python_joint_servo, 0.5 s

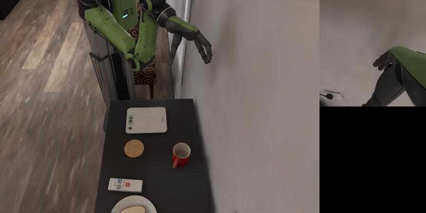R joints 65 0 104 -105 -63, 656 -197 537, 59 -54 -59, 70 71 5, 96, tips 15 -12 123, 21 106 124, 4 106 125, -13 107 122. Torso joints 822. Camera 953 -653 975, -42 46 -78, 73 68 0
arm.servo_j([1.133, 0.007, 1.819, -1.841, -1.108])
arm.gripper.move(0.096)
arm.move_thumb(0.015, -0.012, 0.123)
arm.move_index(0.021, 0.106, 0.124)
arm.move_middle(0.004, 0.106, 0.125)
arm.move_ring(-0.013, 0.107, 0.122)
torso.move(0.822)

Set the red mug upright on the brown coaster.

arm.servo_j([0.760, 0.000, 1.959, -1.631, -1.115])
